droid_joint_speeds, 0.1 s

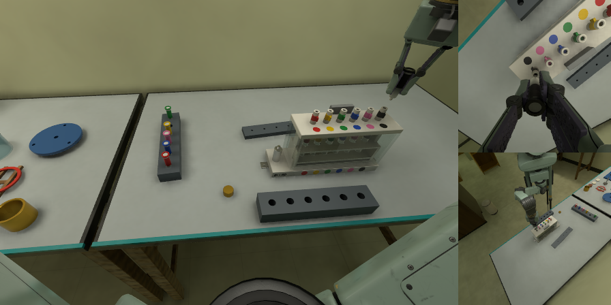R joints 47 117 -76 61 -71 114 -149, 783 -117 251, 0 0 -100, 16 99 0, 13. Torso joints 611. Base. Head 26 46. Camera 228 35 481, 62 30 -72, 44 -90 0

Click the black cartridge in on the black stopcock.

[0.02, -0.04, -0.01, 0.07, -0.01, -0.04, 0.04, 0.92, 0.000, 0.000, 0.000, 0.00, 0.00, 0.00]
